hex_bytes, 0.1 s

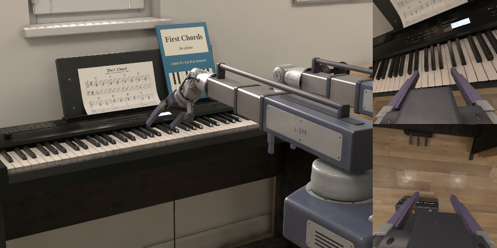R 306 609 1835, 0 100 0, 86 0 51, 80. L -82 540 1879, -51 71 49, 83 26 49, 80. Camera 1327, 0 28 96, 100 0 0

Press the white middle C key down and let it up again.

8008008008008008000007D7812839802779804000
